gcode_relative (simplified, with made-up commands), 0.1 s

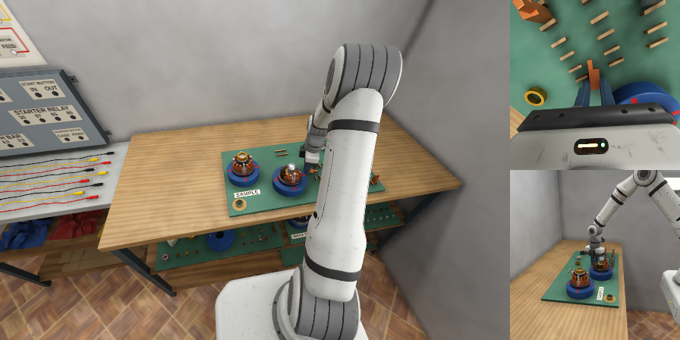R 546 -177 26, 0 1 -100, -94 34 1, 17. Base. Camera 1 137 680, 66 -11 -74, -17 -99 0

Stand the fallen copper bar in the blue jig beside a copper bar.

G91 G1 X0.3 Y0.5 Z0.5 A0.0 B0.0 C-0.5 S0.0
